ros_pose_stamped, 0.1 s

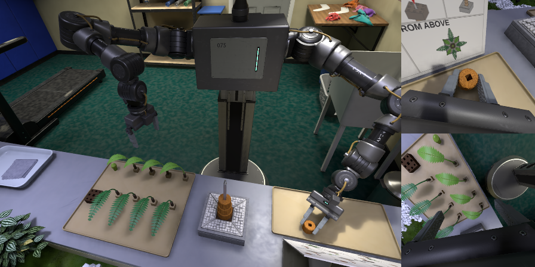R 397 -339 270, 0 0 -100, -92 40 0, 110. L 567 302 33, 57 -49 -66, -65 -76 0, 38. Base. Camera 993 24 845, -73 -17 -66, -17 98 -7
right_pose: {position: {x: 0.3973, y: -0.3388, z: 0.2705}, orientation: {x: -0.549, y: 0.836, z: -0.002, w: 0.001}}
right_gripper: {position: 0.1100}
left_pose: {position: {x: 0.5674, y: 0.3016, z: 0.0328}, orientation: {x: 0.854, y: -0.314, z: 0.389, w: 0.144}}
left_gripper: {position: 0.0384}
base: {forward: 0.0000, left: 0.0000, turn_left: 0.000}

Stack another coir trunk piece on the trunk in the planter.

right_pose: {position: {x: 0.3973, y: -0.3388, z: 0.2706}, orientation: {x: -0.549, y: 0.836, z: -0.002, w: 0.001}}
left_pose: {position: {x: 0.5661, y: 0.2906, z: 0.0636}, orientation: {x: 0.854, y: -0.314, z: 0.389, w: 0.144}}
left_gripper: {position: 0.0000}
base: {forward: 0.0002, left: 0.0000, turn_left: 0.000}
